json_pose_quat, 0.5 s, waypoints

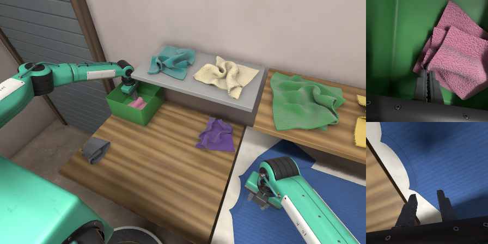R 425 -456 139, -1 -1 -100, -26 -97 2, 36. L 786 280 43, 11 -1 -99, -99 0 -11, 3. Base. Camera 119 -328 808, 60 27 -75, 41 -91 -1
{"right": {"position": [0.425, -0.456, 0.139], "rotation": [0.008, 0.991, -0.131, -0.003], "gripper": 0.036}, "left": {"position": [0.786, 0.280, 0.043], "rotation": [0.033, -0.707, 0.705, -0.043], "gripper": 0.003}, "base": [0.000, 0.000, 0.000]}

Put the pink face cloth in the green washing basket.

{"left": {"position": [0.786, 0.281, 0.039], "rotation": [0.033, -0.707, 0.705, -0.045], "gripper": 0.001}}
